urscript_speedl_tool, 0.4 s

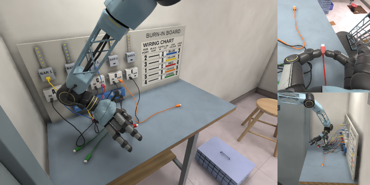R -44 437 450, 77 64 0, 12 -14 -98, 7, tips 0 -18 158, 30 107 170, 0 13 160, -30 107 170. Camera 505, -2 51 86, 100 3 0

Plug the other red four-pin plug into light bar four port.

speedl(in_tool([0.128, -0.045, -0.076, 0.85, 0.16, -0.70]), a=5)
rq_move(255)
set_thumb([0.000, 0.004, -0.003])
set_index([0.000, 0.002, 0.000])
set_middle([0.000, -0.008, -0.005])
set_ring([0.000, 0.005, -0.004])
